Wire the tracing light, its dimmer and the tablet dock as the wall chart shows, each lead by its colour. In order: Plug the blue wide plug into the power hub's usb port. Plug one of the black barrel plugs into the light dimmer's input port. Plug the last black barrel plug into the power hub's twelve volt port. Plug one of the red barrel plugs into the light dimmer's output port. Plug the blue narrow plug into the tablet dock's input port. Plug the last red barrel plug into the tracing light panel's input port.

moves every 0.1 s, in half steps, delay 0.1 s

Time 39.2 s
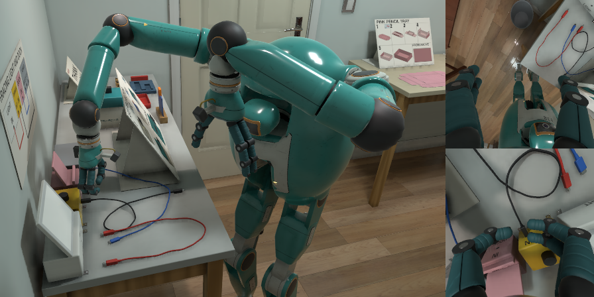C531 R416673479500600500480500402022t500480629i512519631m488519631e428575542 L504607426499600499425500566126t500575645i512426647m488426647e570577402

R507498499500558500500
R507498499500558500500e504488491
R507498499500558500500
R507500499500558500500
R507500499500556500500
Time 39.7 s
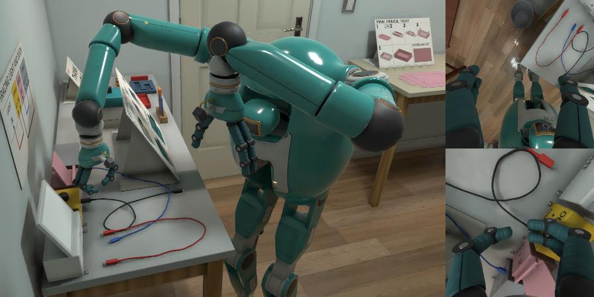C531 R419673478500600500431500428022t500480629i512519631m488519631e428573541 L503608426499600500425500566126t500575645i512426647m488426647e570577402

R507500499502556501500
R508500497500558500500e506488487
R508500497500558500500
R507500499500558500500
R507500499500558500500
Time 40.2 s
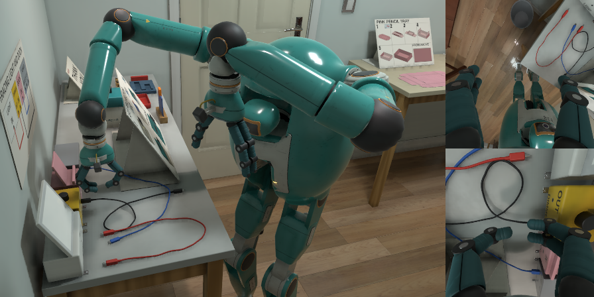C531 R420673478500600500403500474022t500480629i512519631m488519631e430570538 L504608426499600500425500566126t500575645i512426647m488426647e570577402

R507502499500558500500
R505502498500558500500e498506499
R505502498501558498500
R507502499501558498500
R508500497500556500500
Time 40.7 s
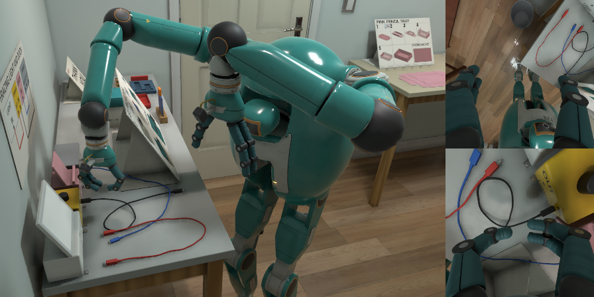C531 R422673477500600500406500534022t500480629i512519631m488519631e430570538 L503608426499600499425500566126t500575645i512426647m488426647e570577402

R508500497502558501500
R508502497502558501500e501504498
R508504497500558500500
R508504497500558500500
R510504498500558500500
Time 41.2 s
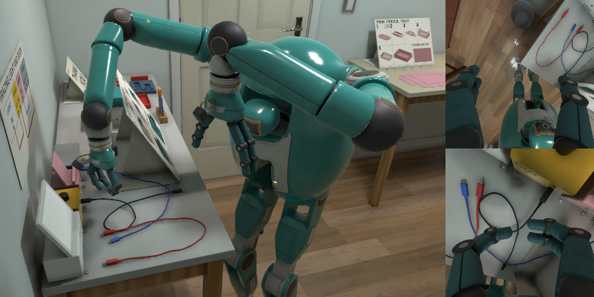C531 R424674476500600500434500575022t500480629i512519631m488519631e430570536 L503607426499600499425500566126t500575645i512426647m488426647e570577402

R511500496500554500500
R508500497500532500500
hold
hold
R500500500500500500500
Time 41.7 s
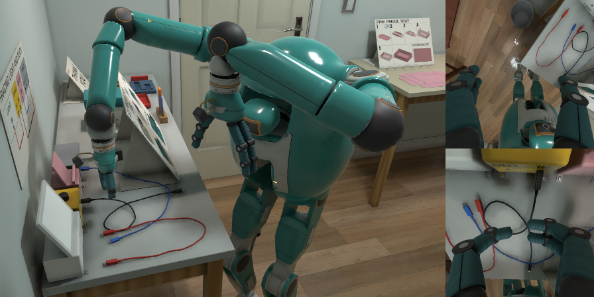C531 R426674476500600500460500592022t500480629i512519631m488519631e431569535 L503607426499600499425500566126t500575645i512426647m488426647e570577402

hold
B499500500
B494504500
B483510500
B471517500
B461523500
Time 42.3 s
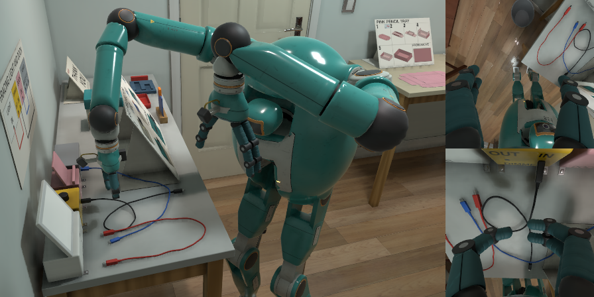C531 R436675479500600500460500592022t500480629i512519631m488519631e438569538 L513608429500600500425500566126t500575645i512426647m488426647e577577405

B453528500
B449530500
B449530500
B451529500
B456526500
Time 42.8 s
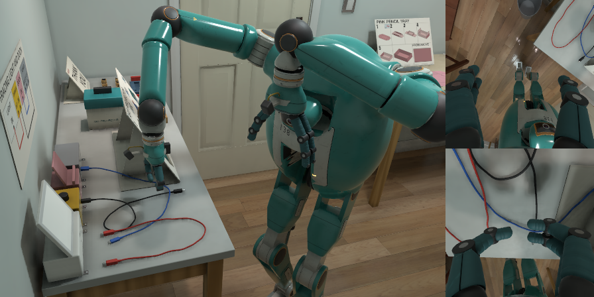C531 R467674489500600500460500592022t500480629i512519631m488519631e468569547 L544607439499600499425500566126t500575645i512426647m488426647e607577415

B464521500
B474515500
B486508500
hold
hold
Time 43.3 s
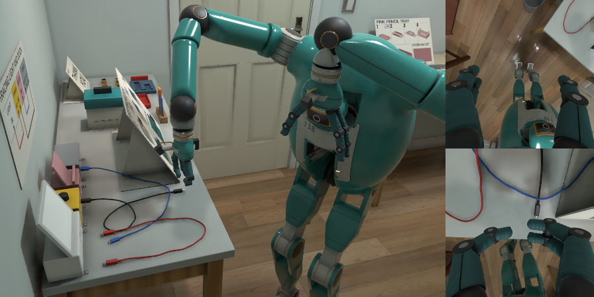C531 R478674493500600500460500592022t500480629i512519631m488519631e482569552 L555607443499600499425500566126t500575645i512426647m488426647e621577419

hold
hold
hold
hold
hold
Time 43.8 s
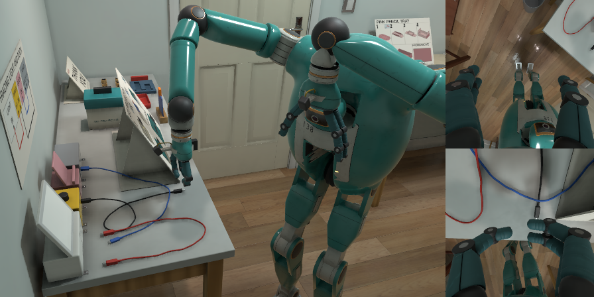C531 R477674492500600500460500592022t500480629i512519631m488519631e481569552 L554607443499600499425500566126t500575645i512426647m488426647e620577419

hold
hold
hold
R497506501t500492500i500507500m500507500
R494514504500502500500t500485502i500516503m500516504
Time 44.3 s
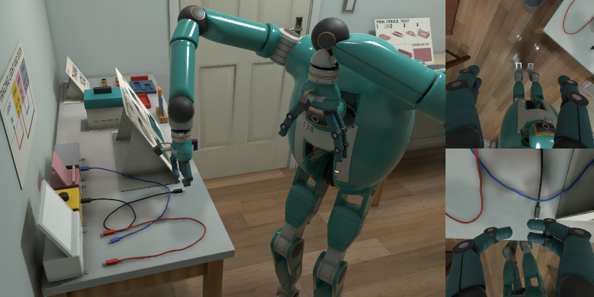C531 R477675493500600500460500592024t500479630i512520631m488520631e481570552 L554607443499600499425500566126t500575645i512426647m488426647e621577419

R493520506500504500500t500483509i500523515m500523515
R491522505500506500500t500480516i500517514m500517514
R489526504500508500500t500486513
R489530504500508500500i500505504m500505504
R491530505500506500500
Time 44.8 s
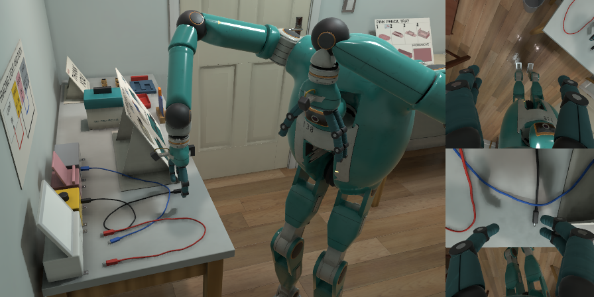C531 R474681494500600500465500594070t500455645i512542646m488542645e480574551 L554607443499600499425500566126t500575645i512426647m488426647e621577419

R494528504500504500500
R497524503
R499520502
R500516500
R498510499
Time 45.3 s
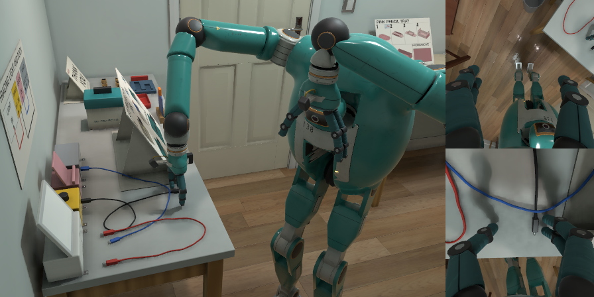C531 R473688495500600500467500594074t500454645i512545647m488545647e480578550 L554607443499600499425500566126t500575645i512426647m488426647e621577419

R494504498
R493502497t500504496i500496496m500496496
R494504498t500504500i500497500m500497500
R494508498t500511498i500492500m500492500
R496510498t500503495i500495493m500495493
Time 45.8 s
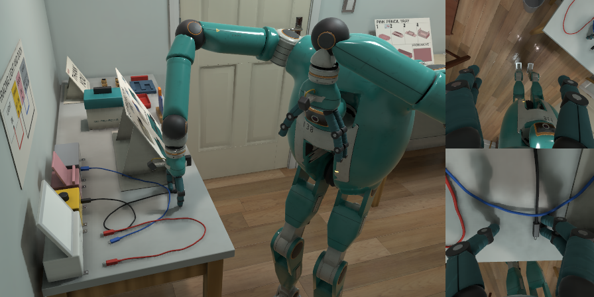C531 R472689494500600500467500594063t500461644i512542646m488541646e480579549 L554607443499600499425500566126t500575645i512426647m488426647e621577419

R498514499t500504491i500492487m500492487
R500520500t500502490i500492486m500493486
R499516502t500501495i500498493m500498493
R499512502i500499496m500499496
Rt500500499
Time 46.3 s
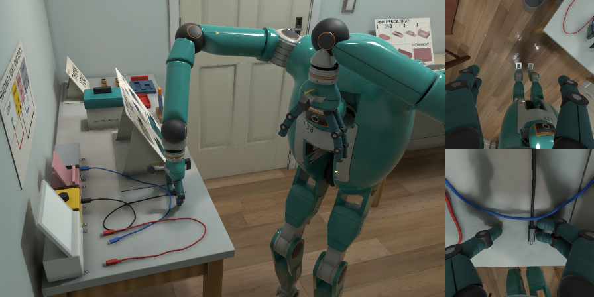C531 R472692493500600499467501594052t500464634i512533632m488533632e479581548 L554607443499600499425500566126t500575645i512426647m488426647e621577419

R498506506t500501498i500499499
Rt500504496i500495499m500496499
Rt500506497m500496500
Rt500506498
Ri500498500
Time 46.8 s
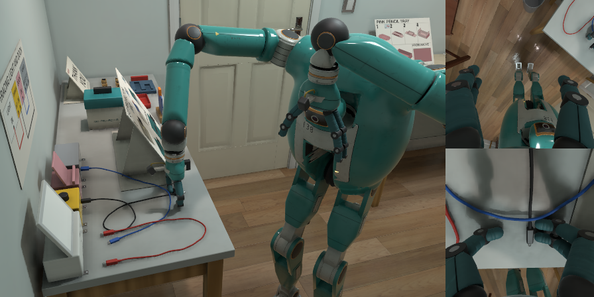C531 R472692494500600500467500594042t500469629i512529630m488529631e479582548 L554607443499600499425500566126t500575645i512426647m488426647e620577419

Rt500499501m500499500
Rt500501500
Rt500505500i500496500m500496500
R500502500i500495500m500495500
R500504500t500505500i500495500m500495500
Rt500503500i500495500m500495500
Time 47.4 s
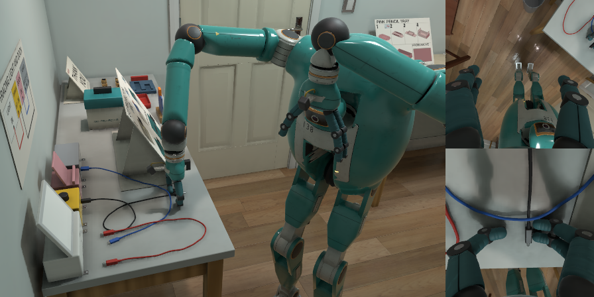C531 R472693494500600500467500594034t500474629i512525631m488525631e479582548 L554607443499600499425500566126t500575645i512426647m488426647e621577419

Rt500502500i500495500m500495500
Rt500502500
Rt500503500m500497500
Rt500504500
Rt500501499i500499499
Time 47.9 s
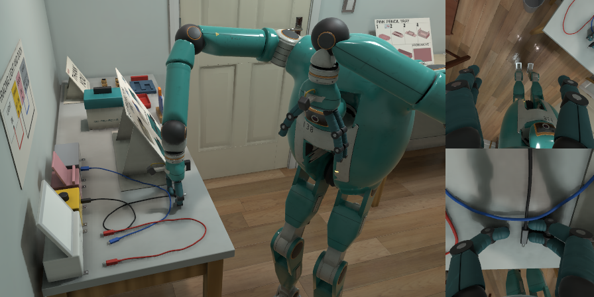C531 R472693494500600500467500594025t500478630i512520630m488519631e479582548 L554607443499600499425500566126t500575645i512426647m488426647e621577419

Rt500503498i500495499m500496499
Rt500500499i500499500m500499500
Rt500503499i500497499m500497499
Rt500500501i500502501m500502500
hold
hold
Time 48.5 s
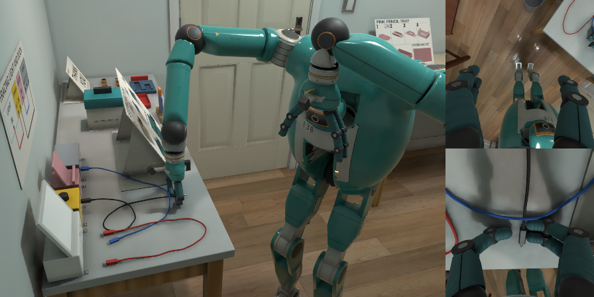C531 R472693494500600500467500594020t500480629i512518630m488518630e479582548 L554607443499600499425500566126t500575645i512426647m488426647e621577419

hold
R500502500
R500504500
hold
R500504500t500505500i500495500m500495500
hold
Rt500505500
Rt500503500i500496500m500496500
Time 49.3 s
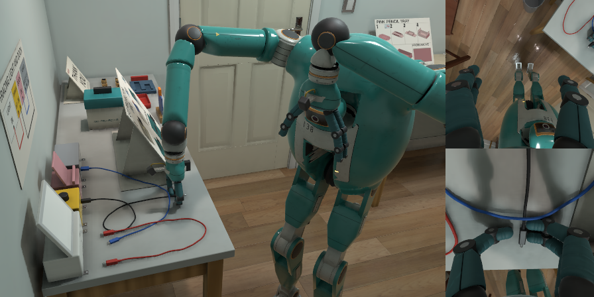C531 R472693494500600500467500594014t500484629i512515630m488515630e479582548 L554608443499600499425500566126t500575645i512426647m488426647e621577419

Rt500502501i500496501m500496501
R500502500t500502501i500496501m500496501
Rt500503501i500496501m500496501
Rt500504500i500495500m500495500
Rt500500499i500499500m500499500
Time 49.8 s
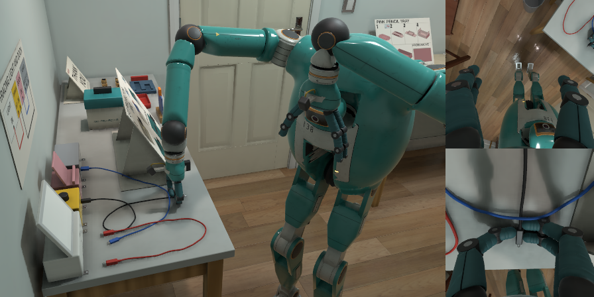C531 R472693494500600500467500594007t500487630i512511631m488511631e479582548 L554608443499600499425500566126t500575645i512426647m488426647e621577419

Rt500505496i500495497m500495497
Rt500511493i500491495m500491495
Rt500514491i500488493m500488493
Ri500489494
hold
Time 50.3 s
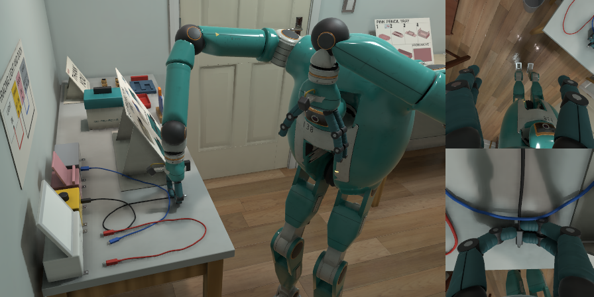C531 R471693494500600500467500594004t500488629i512508630m488510630e479582548 L554607443499600499425500566126t500575645i512426647m488426647e621577419

hold
R501492498
R501478498
R502460494
R503448493500498500500
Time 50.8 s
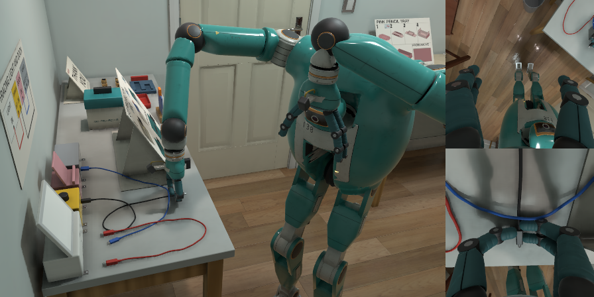C531 R472688494500600500467500594004t500488629i512508629m488510630e479579549 L554607443499600499425500566126t500575645i512426647m488426647e621577419

R503446493500486500500
R505452493500470500500
R503466497500456500500
R501476498500448500500e501490509
R500482500500446500500e499492506
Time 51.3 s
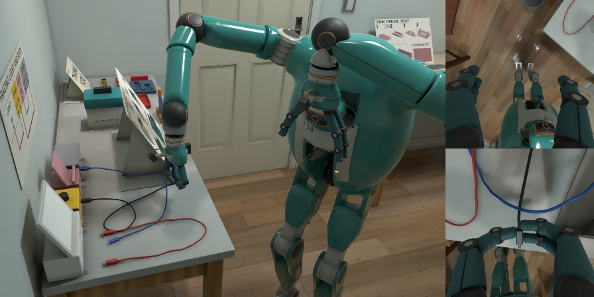C531 R472677492500600500440500580004t500488629i512508629m488510630e480574553 L554607443499600499425500566126t500575645i512426647m488426647e621577419

R502482501500446500500e499494508
R502484501500446500500e498498510
R501482498500444500500e500496511
R502486501500444500500e499498508
R502486501500444500500e498498510
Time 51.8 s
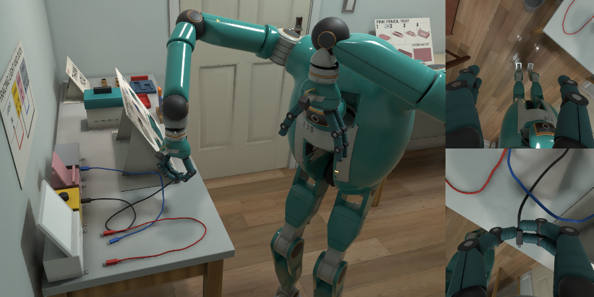C531 R473672492500600500408500538004t500488629i512508629m488510630e479573555 L554607443499600499425500566126t500575645i512426647m488426647e621577419

R502484501500446500500e498498510
R503482499500446500500e499496508
R503482499500446500500e499496506
R503482499500444500500e499496506
R503480497498448499500e501494509
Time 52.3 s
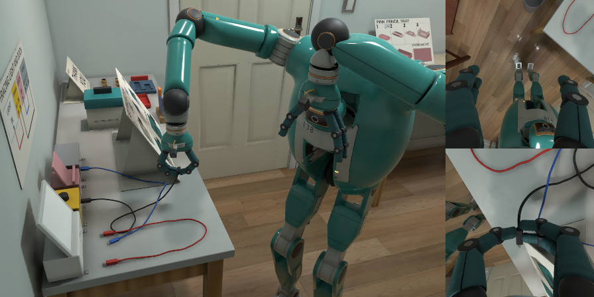C531 R474667492500600500402500482004t500488629i512508629m488510630e479572558 L554607443499600499425500566126t500575645i512426647m488426647e620577419

R505482498501454498500
R503488499500472500500
hold
R500500500
hold
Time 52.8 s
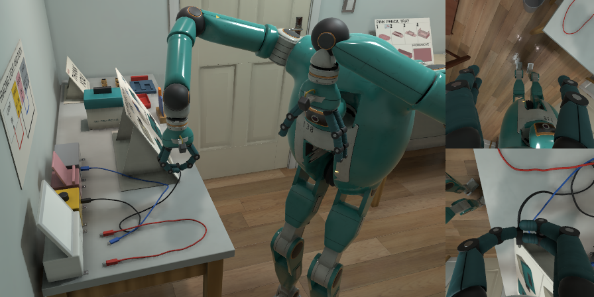C531 R474665492500600499406500466004t500488629i512508629m488510630e479571559 L554608443499600499425500566126t500575645i512426647m488426647e621577419

B501499500
B506496500
B517490500
R496502498 B529483500
B539477500
B547472500
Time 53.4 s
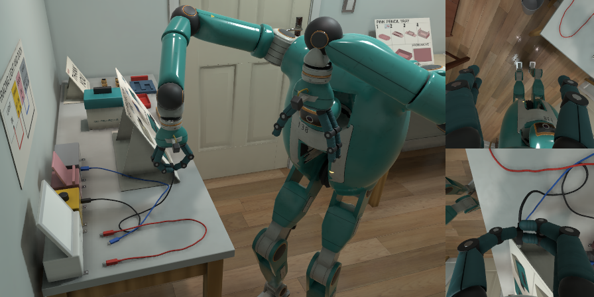C531 R462665488500600499406500466004t500488629i512508629m488510630e467571555 L542607439499600499425500566126t500575645i512426647m488426647e608577415

B551470500
B552469501
B549471501
B544474500
B536479500
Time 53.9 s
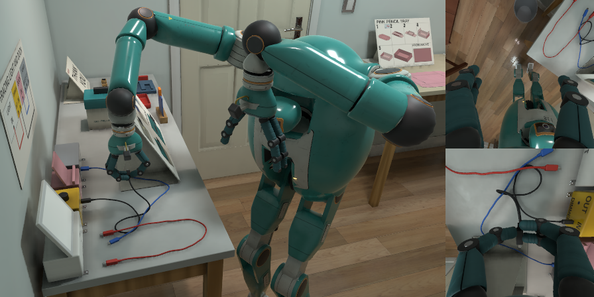C531 R434665478500600499406500466004t500488629i512508629m488510630e436571544 L514608429500600500425500566126t500575645i512426647m488426647e578577405

B526484500
B514491500
hold
hold
hold
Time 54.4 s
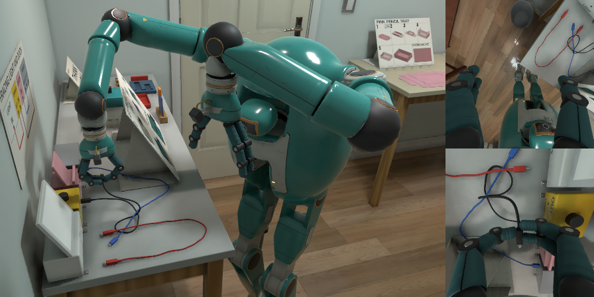C531 R423665475500600499406500466004t500488629i512508629m488510630e428571542 L503607426499600499425500566126t500575645i512426647m488426647e570577403

hold
hold
hold
hold
hold
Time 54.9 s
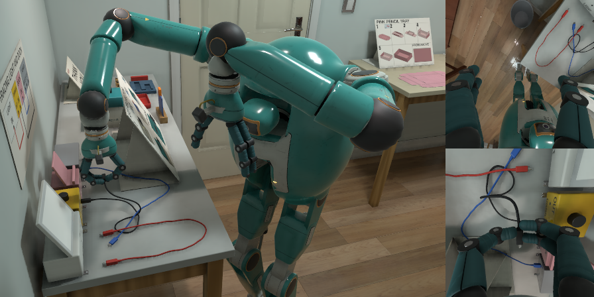C531 R424665475500600500406500466004t500488629i512508629m488510630e428571542 L503607426499600499425500566126t500575645i512426647m488426647e570577403

hold
hold
R495504511
R491508522
R484516537
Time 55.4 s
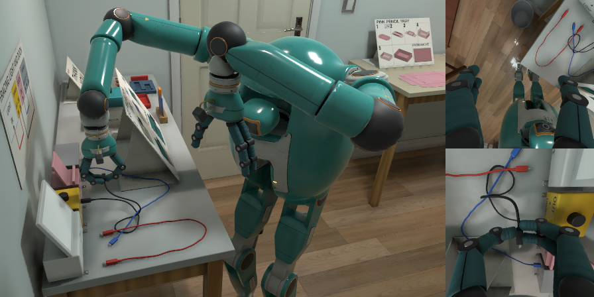C531 R423665477500600500406500466004t500488629i512508629m488510630e428571544 L503608426499600500425500566126t500575645i512426647m488426647e570577403

R480522548500498500500
R472524560500492500500
R468526571500482500500
R467526577500466500500e497506562
R470520574500452500500e501502559
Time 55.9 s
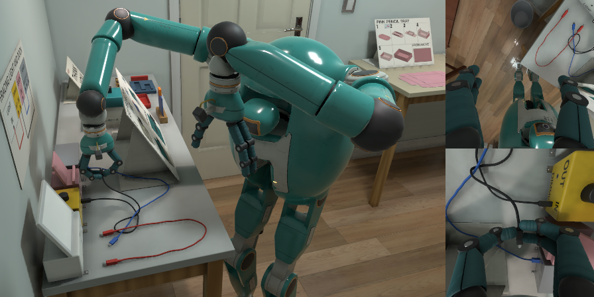C531 R415672495500600500412500452004t500488629i512507629m488510630e427574558 L503607426499600500425500566126t500575645i512426647m488426647e570577403

R475514568500446500500e502502555
R478512562500446500500
R477508558500446500500
R479504554500446500500
R481504555500444500500
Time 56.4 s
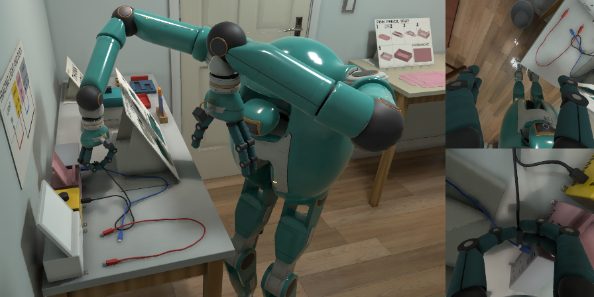C531 R409675512500600500447500415004t500488629i512507629m488510630e428575572 L503607426499600499425500566126t500575645i512426647m488426647e570577403

R481504555500444500500
R481506555500444500500
R481506555500446500500
R479504559500446500500
R478506562499444502500e515494537
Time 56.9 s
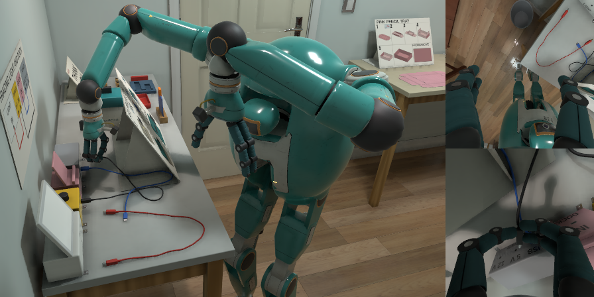C531 R404676526501600500492500400004t500488629i512507629m488510630e431576584 L503607426499600500425500566126t500575645i512426647m488426647e570577402

R474510565499446502500
R472512566500450500500
R472522560502462501500
R474528545502476501500
R481528524500490500500
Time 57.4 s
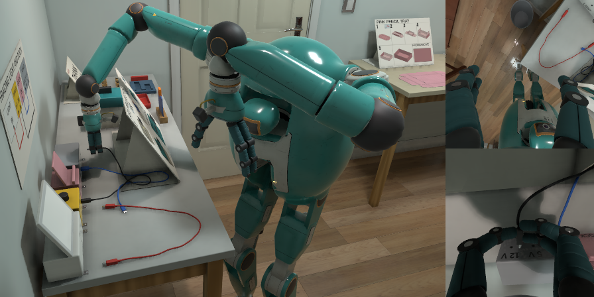C531 R397681544500600500536500407004t500488629i512507629m488510630e434576590 L503608426499600500425500566126t500575645i512426647m488426647e570577403

R488524508
R494516499
R498508499
hold
hold
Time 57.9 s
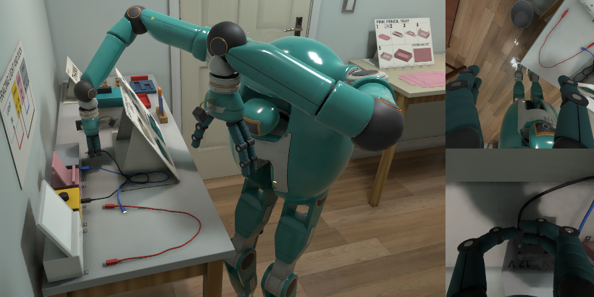C531 R395685545500600500536500407004t500488629i512507629m488510630e433578589 L503607426499600499425500566126t500575645i512426647m488426647e570577403

hold
R494498498
R490496498
R490496498
R492498499
R492502499
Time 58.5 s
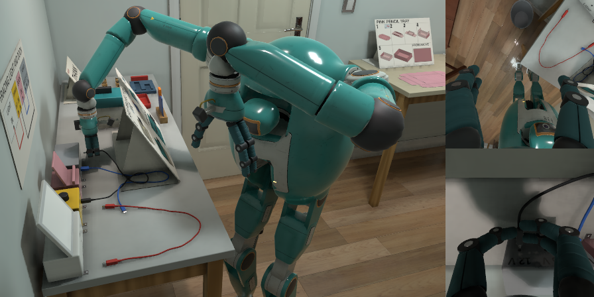C531 R393684545500600500536500407004t500488629i512507629m488510630e432578588 L503607426499600499425500566126t500575645i512426647m488426647e570577403

R494504498
R494504498
R494504498
R494504498
R494502498
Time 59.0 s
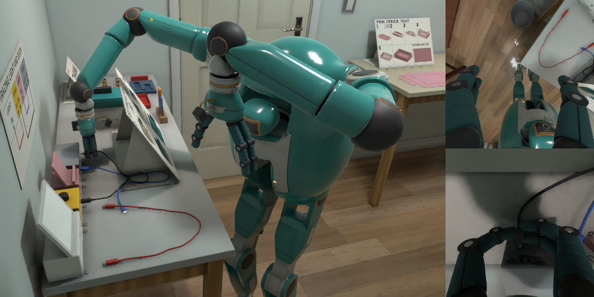C531 R392686544500600500536500407004t500488629i512507629m488510630e431579586 L503607426499600499425500566126t500575645i512426647m488426647e570577403

R494502499
hold
R496500498
hold
hold
hold
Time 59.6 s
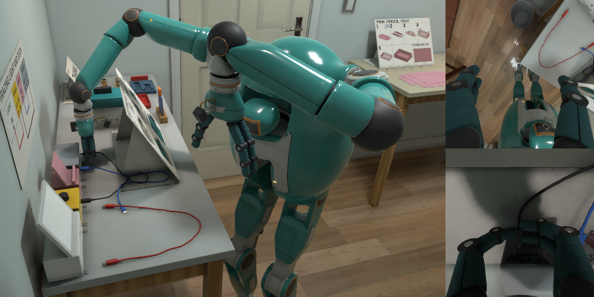C531 R391686544500600500536500407004t500488629i512507629m488510630e431579586 L503607426499600499425500566126t500575645i512426647m488426647e570577403

R496502498
R493502497
R491500496
R489500495
R489500495
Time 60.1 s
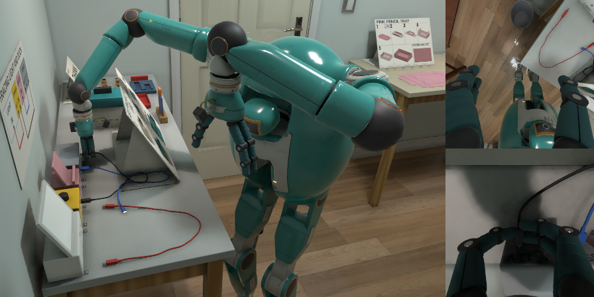C531 R390686544500600500536500407004t500488629i512507629m488510630e431580585 L504607426499600499425500566126t500575645i512426647m488426647e570577403

R486500496
R485500496
R483498493
R483498493
hold
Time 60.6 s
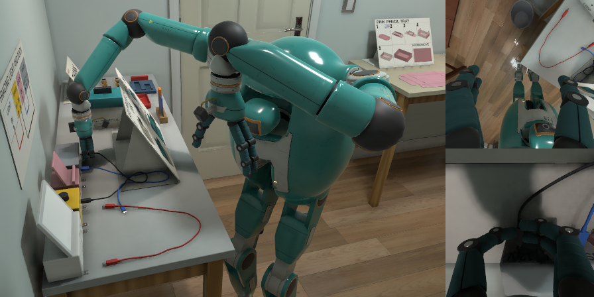C531 R389686543500600501536500407004t500488629i512507629m488510630e430580584 L504607426499600499425500566126t500575645i512426647m488426647e570577403

hold
hold
R494500498
R498500499
R503500499
R504500500
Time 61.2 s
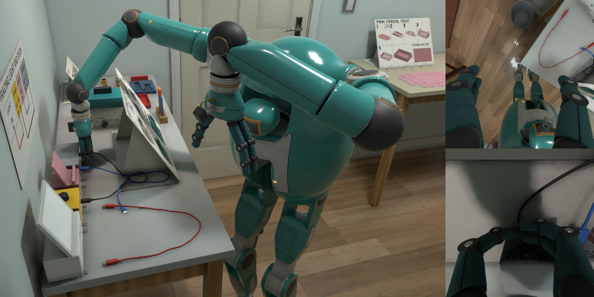C531 R389686543500600500536500407004t500488629i512507629m488510630e431580585 L503607426499600499425500566126t500575645i512426647m488426647e570577403

hold
R504500502
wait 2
Rt500512492i500493496m500490494
Rt500505496i500500499m500497497
Rt500496500i500508501m500505500
